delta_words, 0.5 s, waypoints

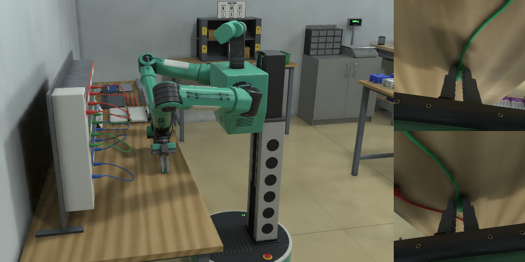R -210 807 2057, -9 91 41, -98 0 -21, 12. L -145 807 1745, 8 92 -39, 98 0 21, 11. Base. Camera 822, 0 33 94, 100 0 0

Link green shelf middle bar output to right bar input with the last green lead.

R left 3 up 11 away 1 ccw 1 close 11 L left 3 up 11 away 1 cw 1 tipleft 1 close 11 B500500500
